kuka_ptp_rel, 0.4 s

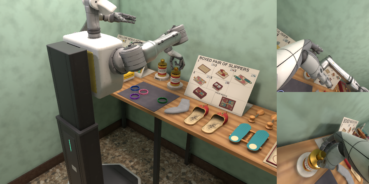R joints 96 19 -98 54 -106 86 -67, 734 -32 159, 0 -1 -100, 56 -83 1, 37, tips 14 24 135, 26 77 135, 7 78 135, -11 44 71. L joints 28 57 20 127 -99 68 -82, 508 215 513, 25 -96 -16, -95 -27 13, 104, tips 9 10 133, 25 -112 135, 6 -113 135, -11 -113 131. Torso joints 747. Base. Camera -659 -992 857, 63 61 -47, 69 -72 -1

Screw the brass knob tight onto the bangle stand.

R: PTP_REL {A1 -0.64, A2 11.79, A3 -0.24, A4 16.82, A5 -6.85, A6 -23.85, A7 -26.94}
R: GRIP(37.7)
L: PTP_REL {A1 -0.13, A2 -0.05, A3 0.08, A4 -0.14, A5 0.10, A6 -0.04, A7 -0.22}
